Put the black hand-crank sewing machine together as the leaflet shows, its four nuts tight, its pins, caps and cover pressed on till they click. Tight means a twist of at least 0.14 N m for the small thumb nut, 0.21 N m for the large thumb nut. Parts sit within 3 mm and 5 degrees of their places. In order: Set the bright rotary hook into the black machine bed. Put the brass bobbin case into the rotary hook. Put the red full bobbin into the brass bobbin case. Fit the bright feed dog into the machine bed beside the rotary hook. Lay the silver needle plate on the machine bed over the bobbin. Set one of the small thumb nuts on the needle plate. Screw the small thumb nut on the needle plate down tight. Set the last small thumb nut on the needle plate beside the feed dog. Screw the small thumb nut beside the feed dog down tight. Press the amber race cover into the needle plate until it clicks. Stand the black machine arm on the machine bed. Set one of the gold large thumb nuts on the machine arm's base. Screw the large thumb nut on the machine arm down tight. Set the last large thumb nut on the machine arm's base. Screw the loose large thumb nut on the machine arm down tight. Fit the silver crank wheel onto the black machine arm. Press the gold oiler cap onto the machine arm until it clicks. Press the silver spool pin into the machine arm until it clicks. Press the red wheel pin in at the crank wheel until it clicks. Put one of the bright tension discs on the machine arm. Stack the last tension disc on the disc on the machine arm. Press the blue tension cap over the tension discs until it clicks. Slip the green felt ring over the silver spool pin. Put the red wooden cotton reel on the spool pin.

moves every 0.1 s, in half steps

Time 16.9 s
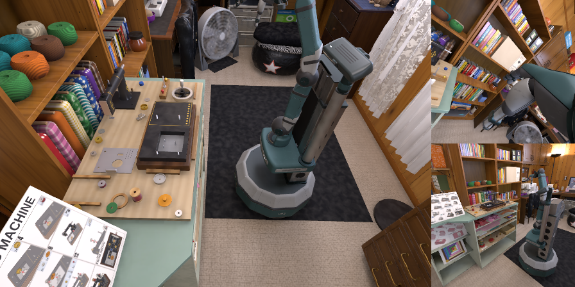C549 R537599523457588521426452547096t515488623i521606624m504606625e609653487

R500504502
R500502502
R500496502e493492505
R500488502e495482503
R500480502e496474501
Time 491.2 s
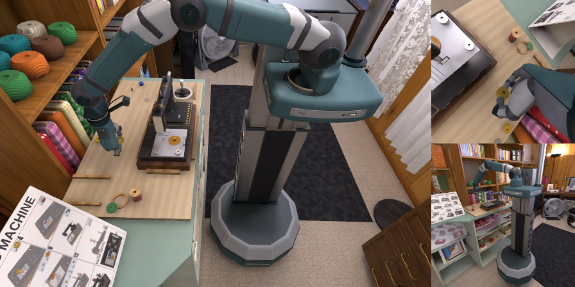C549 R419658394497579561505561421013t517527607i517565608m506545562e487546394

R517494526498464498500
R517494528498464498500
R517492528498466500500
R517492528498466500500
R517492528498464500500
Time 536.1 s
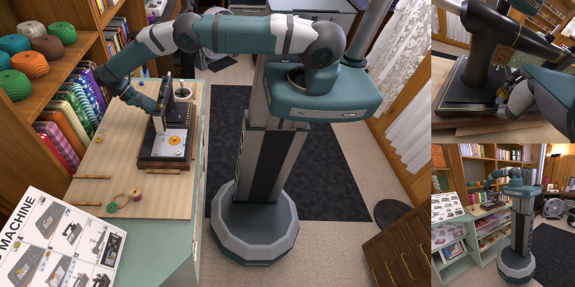C549 R445663430520596521586493450012t518528608i518564607m506545569e485573418

Rt501497498i499506501
Rt498498499i502505500
Rt492499500i507501500
Rt487502500i512498500
Rt486503500i512495500
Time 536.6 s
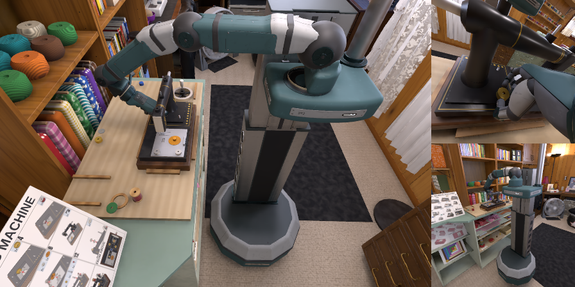C549 R446663430519596521586493450017t511525607i524569608m506545569e485572418

Rt492505499i507494499
Rt500508499i500491498
Rt506512498i494489497
Rt508512497i494489496
Rt508508498i495493497
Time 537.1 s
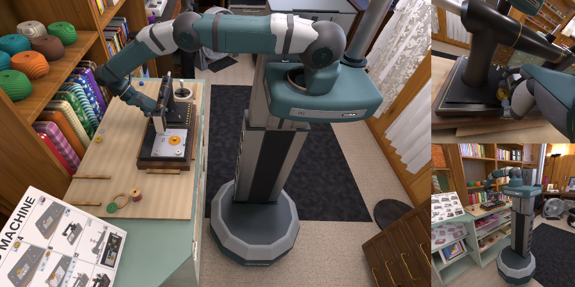C549 R446663430519596521586493450005t505532607i528560607m506545569e485572418

Rt509507497
R502504508i495494496
Rt510508496i495494496
Ri494493496
Rt510507495i494492496
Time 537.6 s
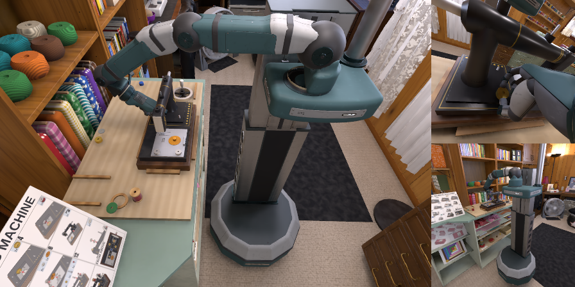C549 R445663430519596521586493450008t510531608i524564608m506545569e485572418

Rt509508495
Rt508509494
Rt506510494i499491497
Rt502498498i498503501
Rt501497498i498506501
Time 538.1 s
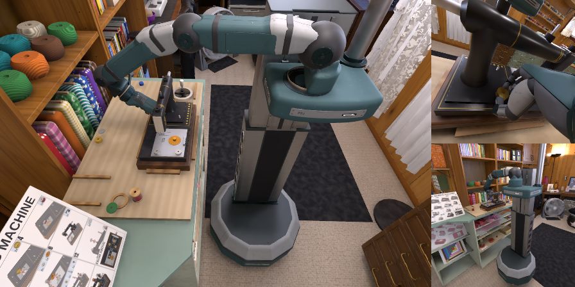C549 R445663430520596521586493450012t518527608i518564607m506545569e485573418

Rt499497499i500506501
Rt495499499i505504500
Rt489501500i510499500
Rt487502500i513496500
Rt489504500i509495500
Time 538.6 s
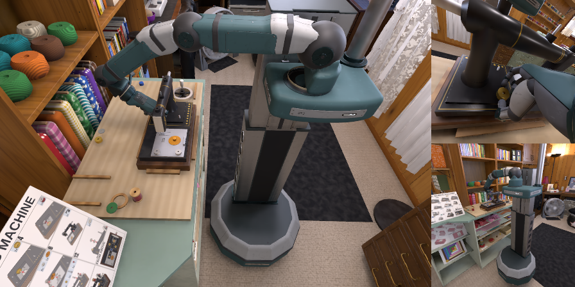C549 R446663430519596521586493450017t511525607i524569608m506545569e485572418

Rt497507499i503493499
Rt504511498i496490497
Rt508512497i494488496
Rt508509498
Rt508507498i495493497
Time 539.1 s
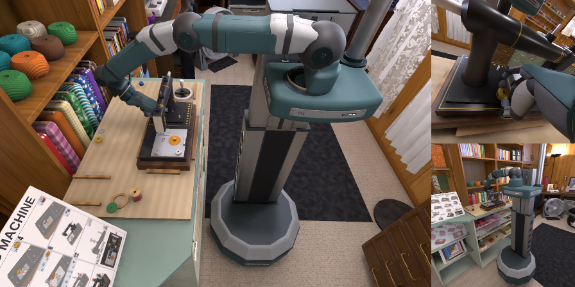C549 R445663430519596521586493450006t506532607i528560608m506545569e485572418

Rt509507497
Ri494494496
Rt509507496
Rt510507495i495492495
Rt509508495i495492496
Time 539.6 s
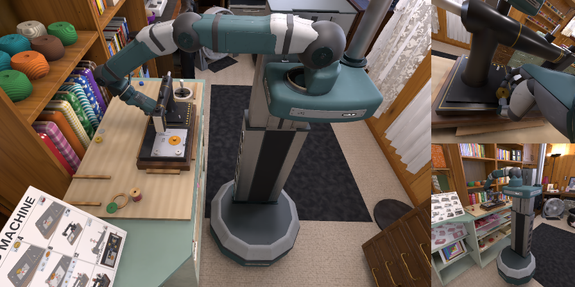C549 R445663430519596521586493450009t511530608i523564608m506545569e485572418

Rt509509495
hold
Rt503498498i499502500
Rt502497498i499505501
Rt501497498i499506501
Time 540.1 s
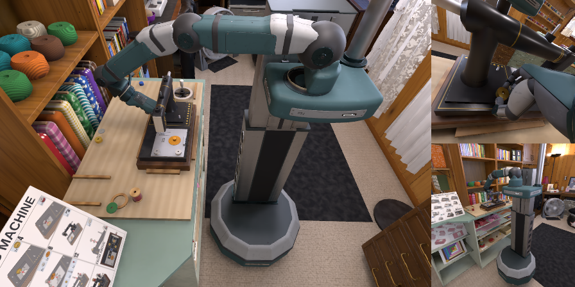C549 R446663430520596521586493450014t518526608i518565608m506545569e485573418

Rt497498499i503504500
Rt491500500i508501500
Rt486502500i512497500
Rt487503500i511496500
Rt493505499i505494499
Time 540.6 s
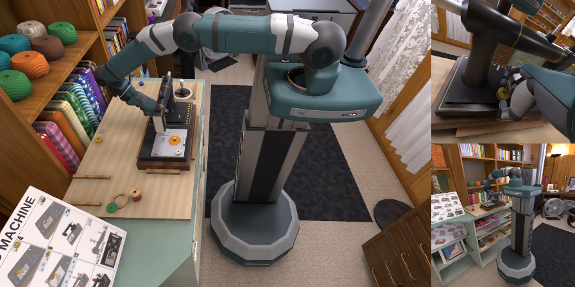C549 R446663430519596521586493450016t508525607i527568608m506545569e485572418

Rt502509499i499491498
Rt507512497i495488496
Rt509510498i494490496
Ri495493497
Rt508507498
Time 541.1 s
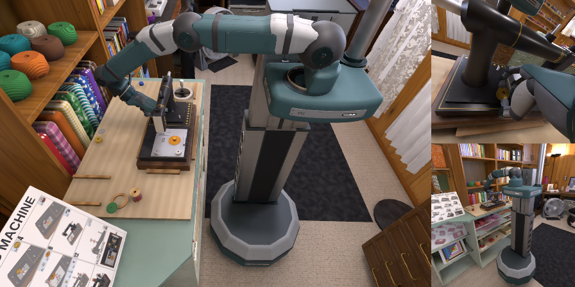C549 R445663430519596521586493450006t507531607i528560607m506545569e485572418

Rt508508497i495494497
R502504508t509508496i495493496
Rt510507495i494493495
Rt510508495i495492496
Rt509508495i496491496
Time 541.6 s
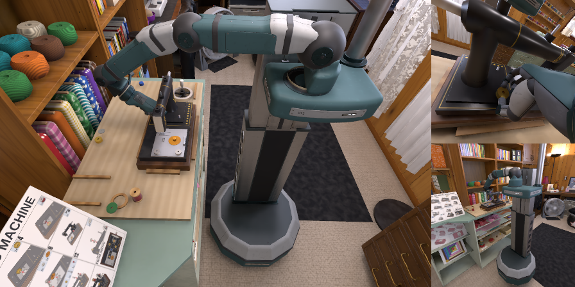C549 R445663430519596521586493450010t513530608i521564608m506545569e485572418

Rt507509494
Rt503498498i498501500
Ri498504501
Rt501497499i498506501
Rt499498499i501505500
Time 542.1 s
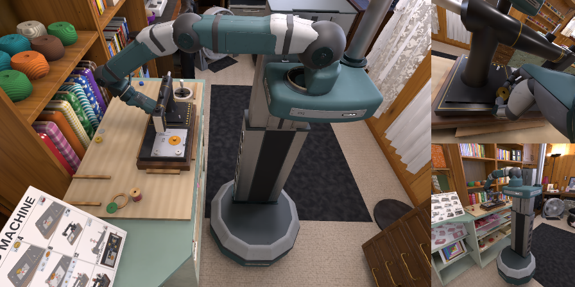C549 R446663430520596521586493450015t518526607i517567608m506545569e485573418

Rt494499499i506502500
Rt488501500i511498500
Rt486503500i512496500
Rt490504500i508494500
Rt498507499i501492499
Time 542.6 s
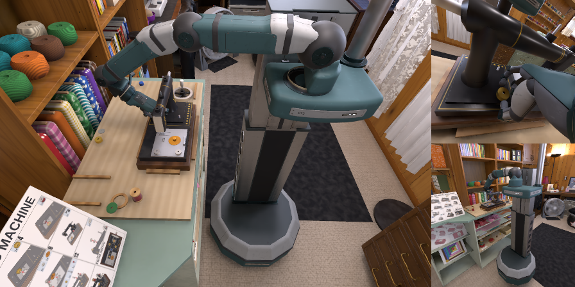C549 R446663430519596521586493450013t504527607i530566608m506545569e485572418

Rt505511498i496489497
Rt508512497i494489496
Rt508508498
Rt508507498
Rt509507497i495493496
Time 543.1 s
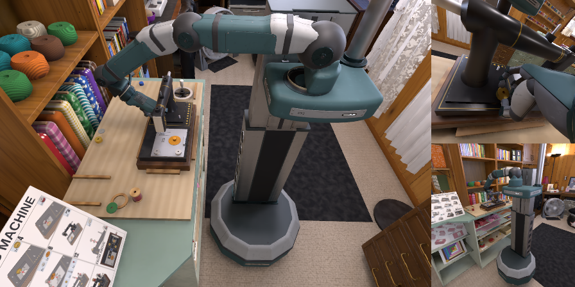C549 R445663430519596521586493450006t506532607i528560608m506545569e485572418

Rt509507497i494494496
Rt510507496
Rt510507495i494492495
Rt510508495i495491495
hold
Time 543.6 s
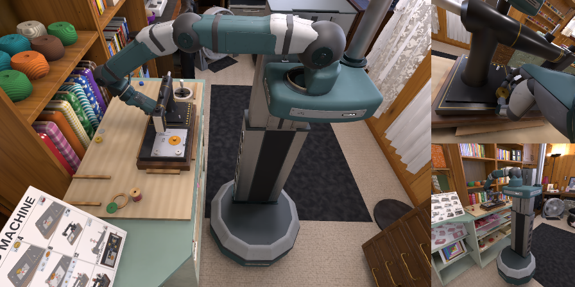C549 R445663430519596521586493450010t513530608i522564608m506545569e485573418

Rt506509494i498491496
Rt502498498i499502501
Rt501497498i499506501
hold
Rt496498499i504504500
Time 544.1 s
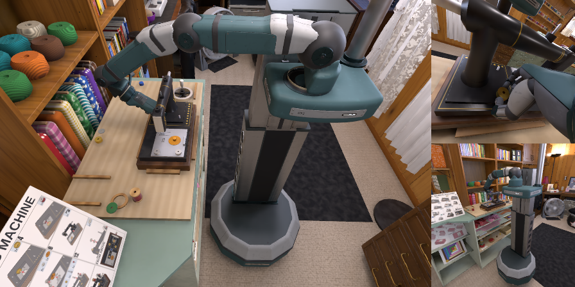C549 R446663430520596521586493450016t518525607i517568608m506545569e485573418

Rt490500500i509500500
Rt486502500i513496500
Rt488504500i510495500
Rt495506499i504493499
Rt503510498i497491497
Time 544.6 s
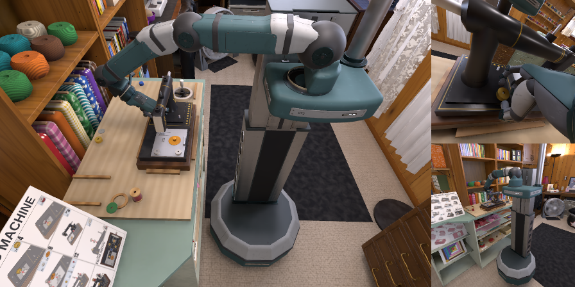C549 R446663430519596521586493450013t504527607i530565608m506545569e485572418

Rt507512497i494488496
Rt509509498
Ri496493497
Ri495494496
Rt508507497i494494496
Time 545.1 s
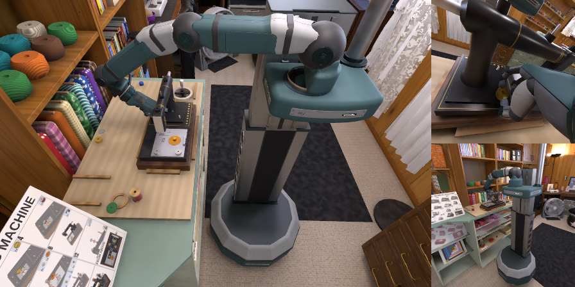C549 R445663430519596521586493450006t507531607i528560608m506545569e485572418

Rt509507496i494494496
Rt510507495i494493495
Rt510508495i495492496
Ri496491496
Rt507509494
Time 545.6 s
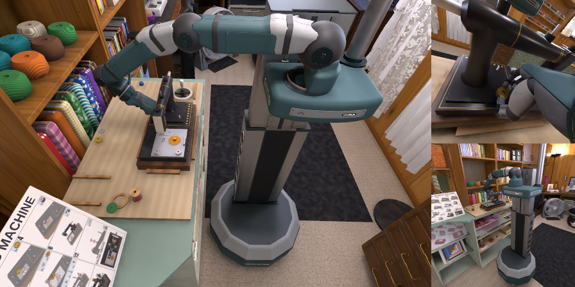C549 R445663430520596521586493450011t516529609i519564608m506545569e485573418

Rt502498498i498501501
Rt502497498i499504501
Rt501497499i499506501
Rt498498499i502505500
Rt492500500i507501500
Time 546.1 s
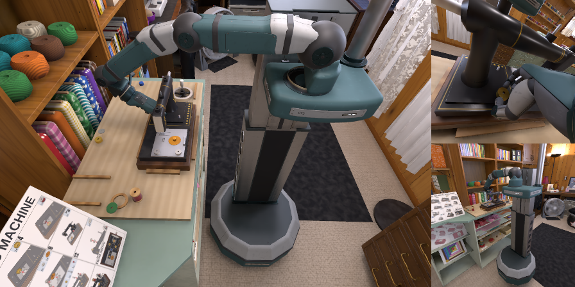C549 R446663430520596521586493450017t518525607i517569608m506545569e485572418

Rt487501500i512498500
Rt486503500i512495500
Rt492505499i507494499
Rt500508499i500491498
Rt506512498i494489497
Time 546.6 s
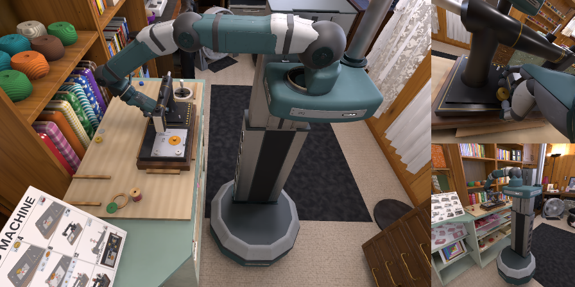C549 R446663430519596521586493450010t504529606i530563608m506545569e485572418

Rt508512497i494489496
Rt508508498i495493497
Rt509507497
Rt509507497i495494496
Rt510507496i495494496
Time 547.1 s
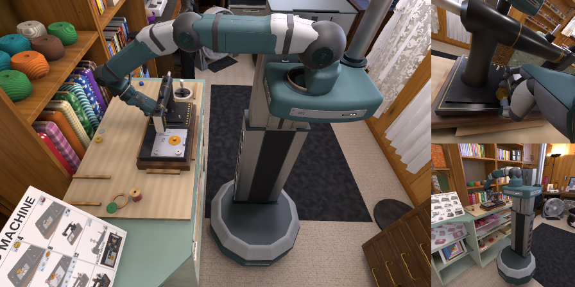C549 R445663430519596521586494450006t507531607i527561608m506545569e485572418

Ri494493496
Rt510507495
Rt509508495i495491496
Rt508509494
hold
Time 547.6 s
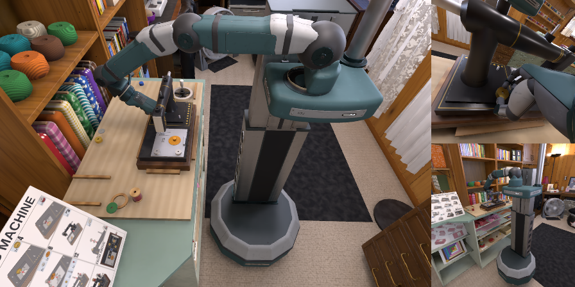C549 R445663430520596521586493450011t516528609i518564608m506545569e485573418

Rt502498498i499503501
Rt501497498i499506501
Rt499497499i500506501
Rt495498499i505504500
Rt489501500i510499500
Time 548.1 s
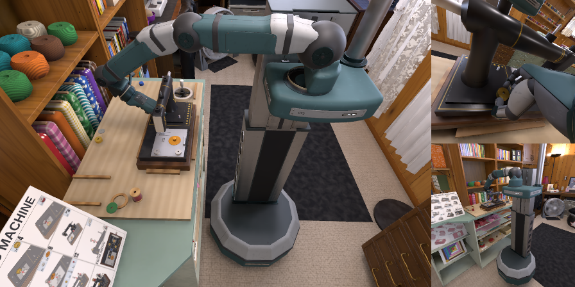C549 R446663430520596521586493450017t517525607i518569608m506545569e485572418

Rt486503500i513496500
Rt489504500i509495500
Rt497507499i503493498
Rt504510498i496490497
Rt508512497i494488496
